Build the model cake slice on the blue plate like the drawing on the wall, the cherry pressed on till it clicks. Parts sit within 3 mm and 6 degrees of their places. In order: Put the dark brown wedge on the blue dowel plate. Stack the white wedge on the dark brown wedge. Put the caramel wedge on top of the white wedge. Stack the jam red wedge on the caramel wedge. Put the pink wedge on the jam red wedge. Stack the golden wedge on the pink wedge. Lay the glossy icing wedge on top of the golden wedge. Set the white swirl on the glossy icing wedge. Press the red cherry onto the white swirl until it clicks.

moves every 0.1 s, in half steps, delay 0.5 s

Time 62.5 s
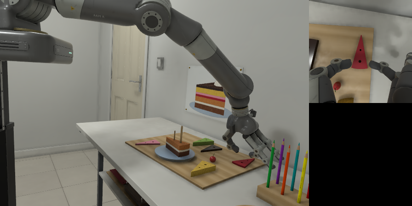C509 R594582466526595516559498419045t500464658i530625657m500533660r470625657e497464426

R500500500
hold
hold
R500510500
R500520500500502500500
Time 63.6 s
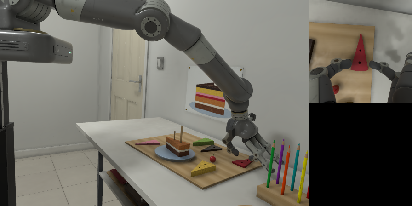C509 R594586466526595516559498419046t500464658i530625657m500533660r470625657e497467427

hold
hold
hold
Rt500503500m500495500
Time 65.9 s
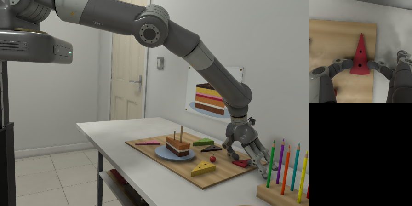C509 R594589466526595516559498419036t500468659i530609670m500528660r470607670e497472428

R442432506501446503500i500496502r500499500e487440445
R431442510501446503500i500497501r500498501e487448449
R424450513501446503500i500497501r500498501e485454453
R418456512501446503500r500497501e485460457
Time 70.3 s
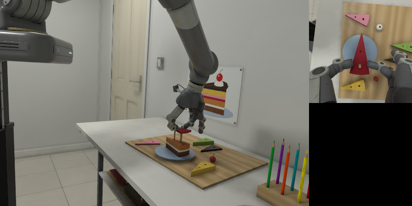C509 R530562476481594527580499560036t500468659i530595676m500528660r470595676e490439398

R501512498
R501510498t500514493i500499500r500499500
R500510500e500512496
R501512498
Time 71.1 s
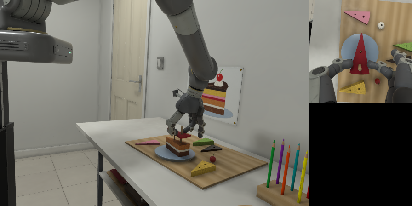C509 R530567476481594527580499560036t500468659i530595676m500528660r470594676e491442399

hold
hold
hold
hold
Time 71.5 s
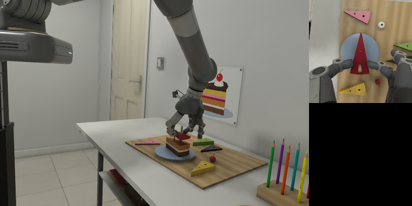C509 R530568477481594527580499560036t500468659i530594676m500528660r470594676e491443399

R501498498497502496500
R501498498492504493500
R501496498
hold
R501502498
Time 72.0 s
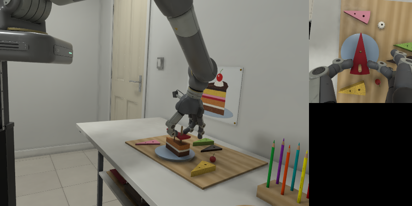C509 R530568476481594527580499560036t500468659i530594676m500528660r470594676e491443399

R501508498498500499500
R503510499
R503512499
R501512498
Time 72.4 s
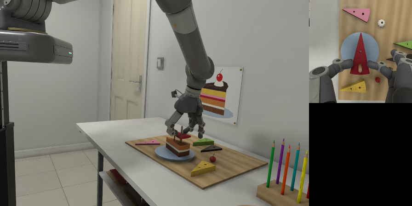C509 R530567476484596524581499559036t500468659i530594676m500528660r470594676e491440400

R501500498
hold
hold
hold
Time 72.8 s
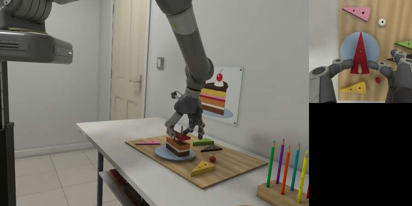C509 R530569477484596523581499559036t500468658i530594676m500528660r470594676e492441401

hold
hold
hold
R501500498497500496500
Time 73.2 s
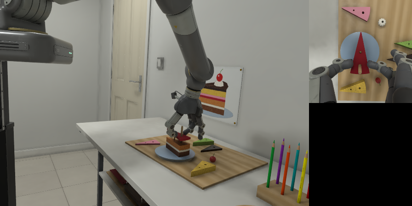C509 R530569477484596523581499559036t500469658i530594676m500528660r470594676e492440401

R501498498494502494500
R500496500490502492500
R500496500490502492500
R500498500494500494500
hold
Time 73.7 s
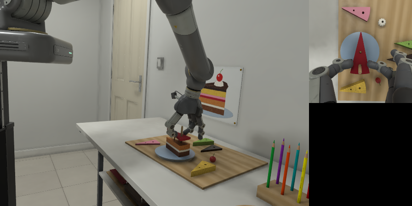C509 R530569477485596523581499558036t500469658i530594676m500528660r470594676e492440401

R501504498
R501508498
R501512498
R501512498
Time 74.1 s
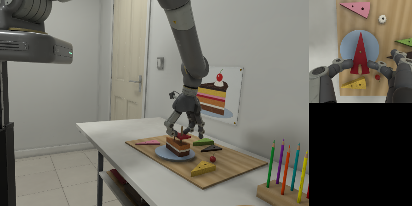C509 R530568476490598517582499557036t500469658i530594676m500528660r470594676e492436405

R499512497
R499514497
R500500500
hold
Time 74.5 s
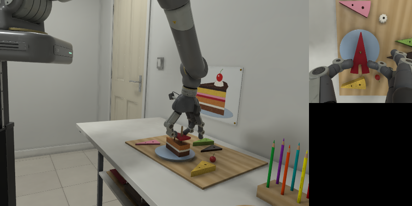C509 R530569477490598517582498558036t500469658i530594676m500528660r470594676e492435406

hold
hold
hold
hold
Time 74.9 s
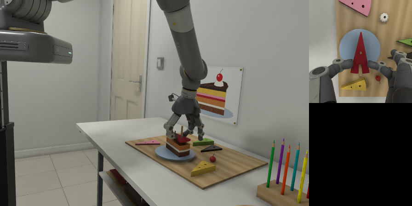C509 R530571476491598516582498558036t500469658i530594676m500528660r470594676e492437407

R500498500498500499500t500510495i500498501m500485494r500498501
R498498499495502497500t500507497i500496502m500491497r500497502
R498498499493502496500i500498501r500498501
Ri500500501m500490496r500501500
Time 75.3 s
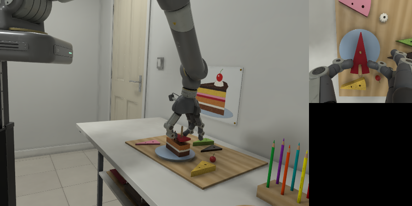C509 R530570476490598517582498558036t500469658i530594676m500528660r470594676e492436407

R500500500t500507496i500502499m500488495
R500506500r500502499
R500508500
R500510500t500507497
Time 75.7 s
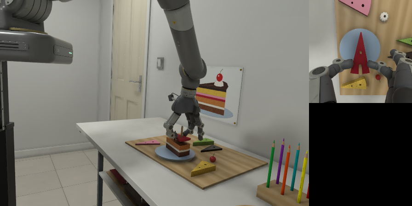C509 R530570476492599514582499557036t500469658i530592677m500528661r470592677e492435408

R500510500
R500510500
R500508500
R498508499
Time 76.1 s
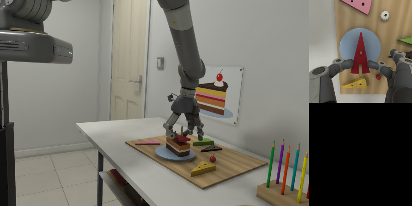C509 R530571476492599513582499557036t500469658i530593677m500528661r470593677e492434410

R498508499
hold
R500502500
hold
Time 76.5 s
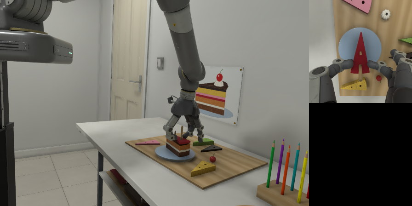C509 R530573476492599513582499557036t500469658i530594676m500528661r470594677e493436410

Rt500506497m500489495
Rt500506498
Ri500501500
hold
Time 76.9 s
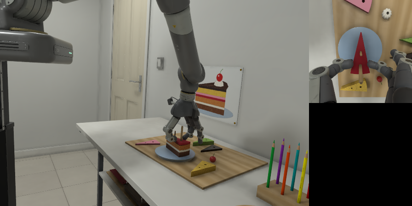C509 R530574476493599513582499557036t500469658i530594676m500528661r470594677e493437410

hold
Rt500504499m500494498
Rt500501500m500499500
Rt500499500m500501500
Rt500497500m500503500
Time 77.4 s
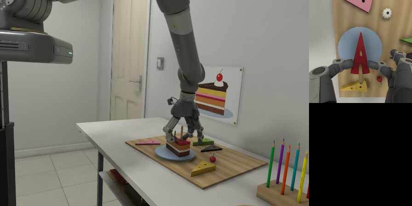C509 R530574476493599513582499557036t500469658i530594676m500528661r470594677e493437410

Rt500495500m500505500
Ri500511494m500505500r500512494
Rt500497500i500519490r500517491
Ri500523486m500501499r500517491
Ri500517489r500516489
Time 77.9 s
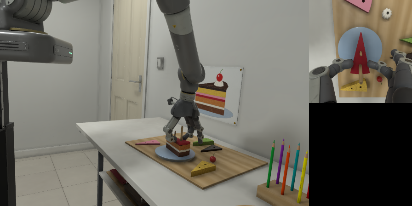C509 R530574476493599513582499557037t500469658i530595676m500528661r470594677e493437410

Ri500510492r500515489
Ri500507494r500512491
Ri500505495
R500496500500498500500r500503497
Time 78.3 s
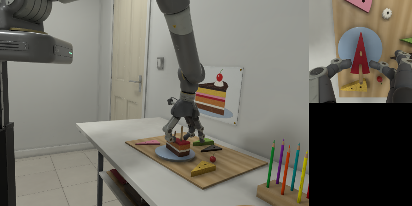C509 R530574476492599513582499557046t500464658i530608670m500533661r470606671e493437410

R499488502500496500500
R497480505498492499500r500502498
R492478510497482498500r500504496
R488480518496470495500
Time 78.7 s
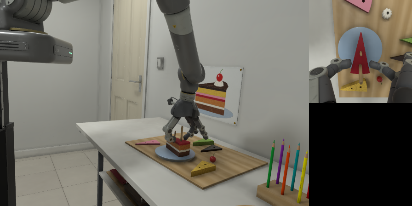C509 R530574476492599513582499557046t500464658i530622659m500533660r470623658e493437410

R479482530492462493500r500504496
R471486539493456492500e502482542
R467492548494450490500r500504496e501484544
R466496550494450490500e499482552
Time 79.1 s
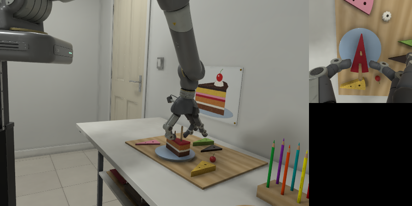C509 R530571477492599512579499561046t500464658i530624657m500533660r470622660e493435411

R463498550494450490500e498484554
R462500552495450488500
R461502554498450487500
R461504554500450488500
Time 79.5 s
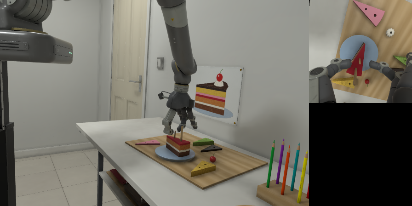C509 R525568484495600506557498582046t500464658i530624657m500533660r470622659e493430417

R461508554500448488500
R462516552501450489500e497502546
R460524551503452490500e498510545
R466532545503456490500e499516543
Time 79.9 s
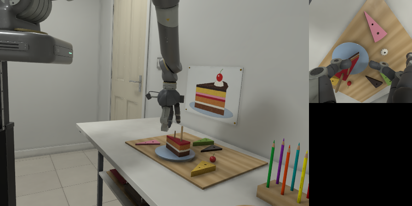C509 R517567495503600501521498598046t500464658i530624657m500533660r470622659e493427429

R472542537503464490500e501526539
R478546527504474493500
R487544516502484497500
R494532506501492498500
